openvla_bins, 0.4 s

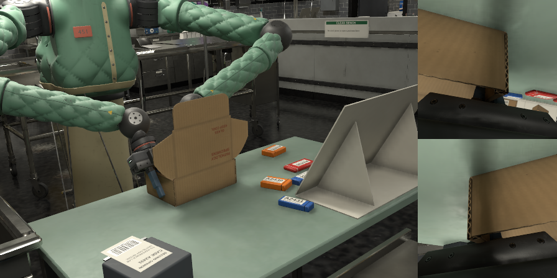R -121 141 1227, 41 89 -19, 77 -23 60, 9. L 43 86 1347, 44 87 -23, 77 -23 59, 10. Base. Camera 504, -6 -96 -28

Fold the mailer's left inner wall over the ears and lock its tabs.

131 134 130 127 126 128 15 128 139 131 128 128 128 15 128 128 128
